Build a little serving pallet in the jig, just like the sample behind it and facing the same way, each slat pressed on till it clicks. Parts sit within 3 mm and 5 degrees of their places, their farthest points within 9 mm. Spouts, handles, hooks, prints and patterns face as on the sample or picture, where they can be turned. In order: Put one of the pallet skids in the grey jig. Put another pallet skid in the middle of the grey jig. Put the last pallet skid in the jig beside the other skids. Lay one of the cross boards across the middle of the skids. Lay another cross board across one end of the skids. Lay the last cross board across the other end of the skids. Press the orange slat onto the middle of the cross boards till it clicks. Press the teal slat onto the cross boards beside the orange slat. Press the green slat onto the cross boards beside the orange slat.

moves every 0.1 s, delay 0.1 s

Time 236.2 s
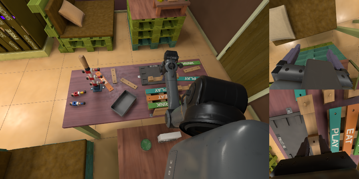C561 R546689383500600500514500401033e549652296 L371683208500600500532500595094e457636180 E429560

R489510508
R496515502
R499516500
R500514500
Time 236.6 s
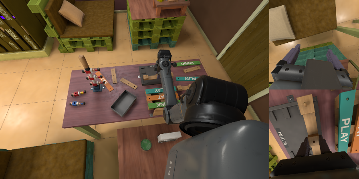C561 R542694387500600500513500401033e547652297 L372683208500600500532500595094e457636180 E429560

R501511501
R501507500
R500503500
R500501500
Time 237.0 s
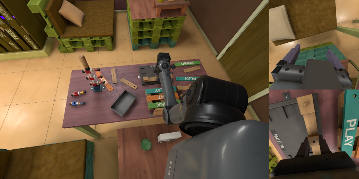C561 R542699387500600500513500401033e547652297 L372683208500600500532500595094e457636180 E429560

hold
hold
R499502500
R499505499
R499506499
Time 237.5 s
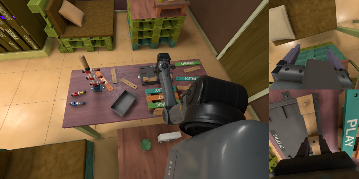C561 R542700387500600500513500401033e547652297 L372683208500600500532500595094e457636180 E429560

R500506500
R500505500
R499504499
hold
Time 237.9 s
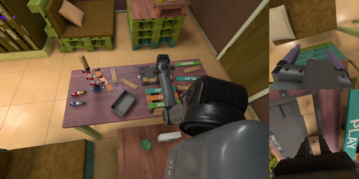C561 R542702386500600500513500401033e546652296 L372683208500600500532500595094e457636180 E429560

R499501499
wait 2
R500501499500500500510
R500500500500500500509
R500495500
R500488499
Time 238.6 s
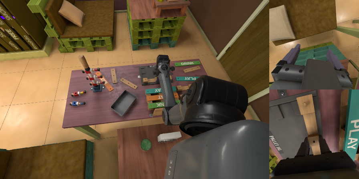C561 R542702386500600500513500401037e546652296 L372683208500600500532500595094e457636180 E429560

R501476499
R504468499500500500509
R514474494
R525485487
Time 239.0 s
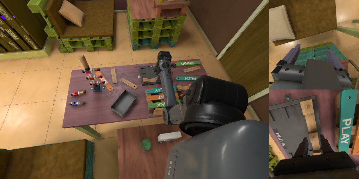C561 R543691386500600500513500401042e548652296 L371683208500600500532500595094e457636180 E429560

R538494479e509503484
R548499475500499500500
R554500473
R554500473
